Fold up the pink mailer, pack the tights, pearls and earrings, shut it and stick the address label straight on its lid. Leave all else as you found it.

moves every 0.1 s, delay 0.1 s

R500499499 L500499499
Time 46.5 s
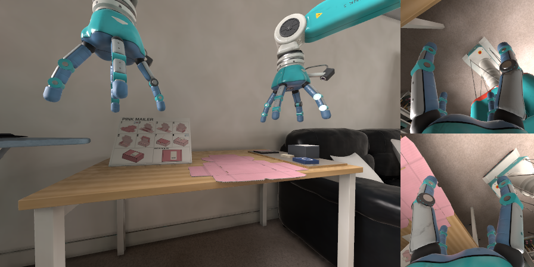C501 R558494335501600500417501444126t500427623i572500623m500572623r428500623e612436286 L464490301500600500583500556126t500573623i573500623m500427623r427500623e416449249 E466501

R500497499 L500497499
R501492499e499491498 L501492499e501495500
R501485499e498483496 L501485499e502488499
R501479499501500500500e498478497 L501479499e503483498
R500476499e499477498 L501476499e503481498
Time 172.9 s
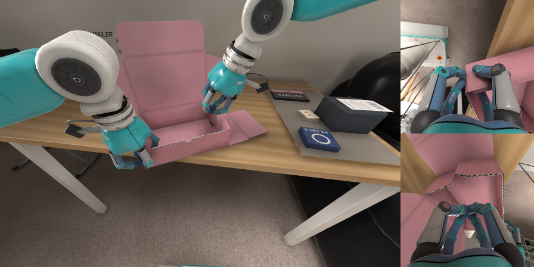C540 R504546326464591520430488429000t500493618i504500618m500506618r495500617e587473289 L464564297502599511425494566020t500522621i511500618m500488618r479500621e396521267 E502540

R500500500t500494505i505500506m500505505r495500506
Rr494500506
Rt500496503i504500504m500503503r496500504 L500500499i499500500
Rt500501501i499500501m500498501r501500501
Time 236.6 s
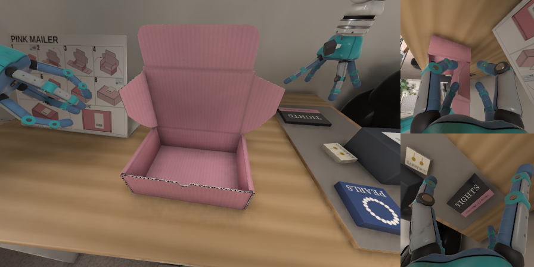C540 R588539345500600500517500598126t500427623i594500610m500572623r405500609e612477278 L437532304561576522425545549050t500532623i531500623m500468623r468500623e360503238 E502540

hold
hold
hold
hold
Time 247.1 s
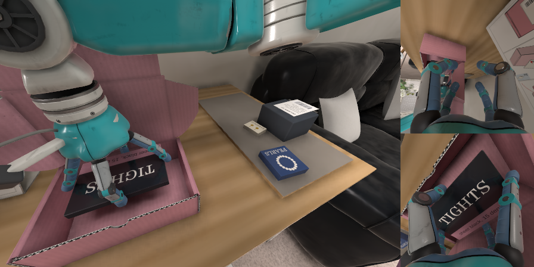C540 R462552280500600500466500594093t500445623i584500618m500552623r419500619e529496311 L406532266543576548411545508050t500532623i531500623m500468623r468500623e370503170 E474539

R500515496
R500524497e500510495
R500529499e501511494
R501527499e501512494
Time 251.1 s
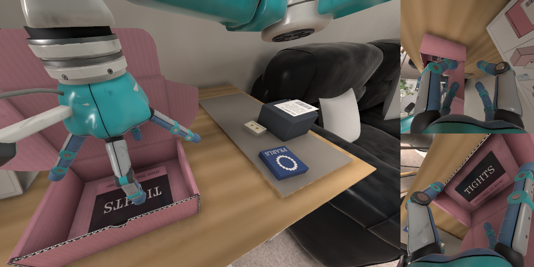C540 R473540278500600500466500594107t500440623i596500609m500560623r404500609e535492316 L406532266543576548411545508050t500532623i531500623m500468623r468500623e370503170 E474539

B496500500
B484500500
B468500500
B457499503
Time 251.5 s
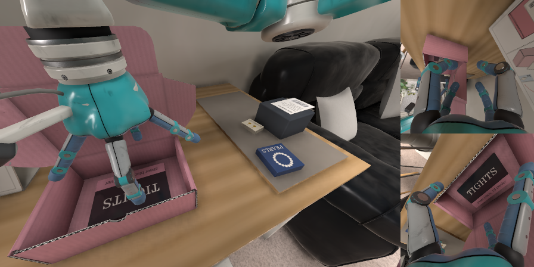C540 R473540278500600499466501594107t500440623i596500609m500560623r404500609e536492315 L406532265543576548411545508050t500532623i531500623m500468623r468500623e371503169 E474539

B454499504
B458499504
B469499504
B485499503
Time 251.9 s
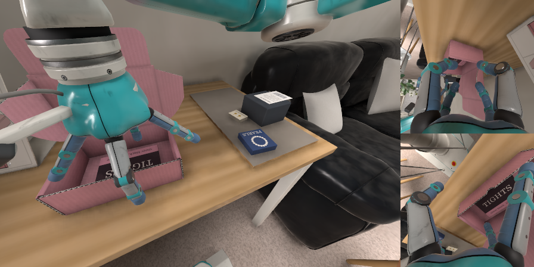C540 R473540278500600500466500594107t500440623i596500609m500560623r404500609e535492316 L406532266543576548411545508050t500532623i531500623m500468623r468500623e370503170 E474539

hold
R499500503
hold
hold
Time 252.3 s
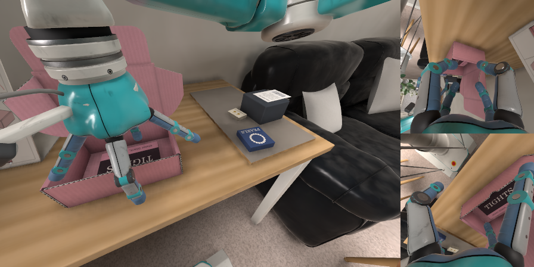C540 R473540278500600500466500594107t500440623i596500609m500560623r404500609e535492316 L406532266543576548411545508050t500532623i531500623m500468623r468500623e370503170 E474539

hold
hold
hold
hold
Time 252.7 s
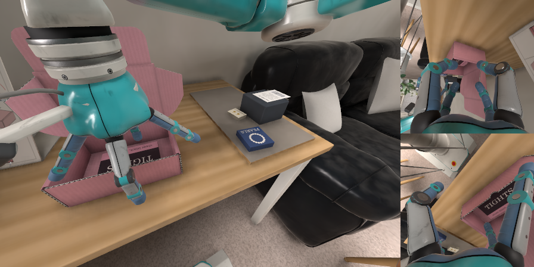C540 R473540278500600500466500594107t500440623i596500609m500560623r404500609e535492316 L406532266543576548411545508050t500532623i531500623m500468623r468500623e370503170 E474539

B500500500
Rt500498500i497500502m500502500r503500502
Rt500494501i490500508m500506501r510500508
Rt500491501i482500512m500510500r518500512
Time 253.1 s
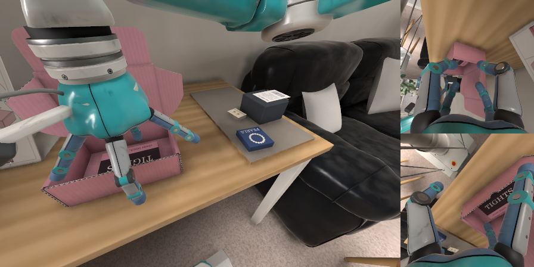C540 R473540278500600500466500594112t500437623i593500611m500563624r408500612e535492316 L406532266543576548411545508050t500532623i531500623m500468623r468500623e370503170 E474539

Ri480500511m500510499r519500511
Rt500494499m500506499r515500507
Ri492500503r508500503
hold
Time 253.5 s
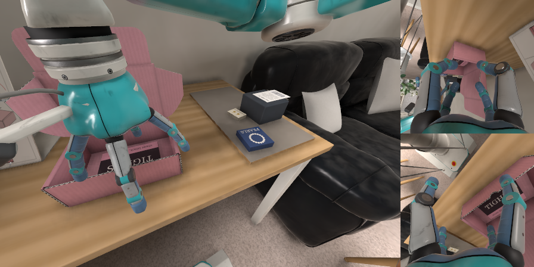C540 R473540278500600500466500594126t500428623i574500622m500572623r427500622e535492316 L406532266543576548411545508050t500532623i531500623m500468623r468500623e370503170 E474539

Rt500499500i499500501
R504499501t500504501i494500501m500495501r506500501
R521499511t500513500i487500500m500487500r513500500
R539499522500501500500t500512500i488500500r513500500
